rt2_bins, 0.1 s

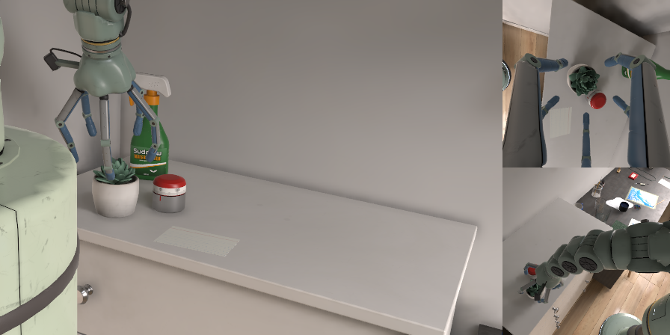R 619 242 125, 36 15 -92, 73 -66 18, 120, tips 0 -66 192, 63 -20 192, 39 53 192, -39 54 192, -63 -20 192. Camera -255 -397 431, 88 38 -29, 41 -91 8

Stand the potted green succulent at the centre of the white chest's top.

0 128 128 128 128 128 128 87 128 128 128 128 128 128 128 128 128 128 128 128 128 128 128
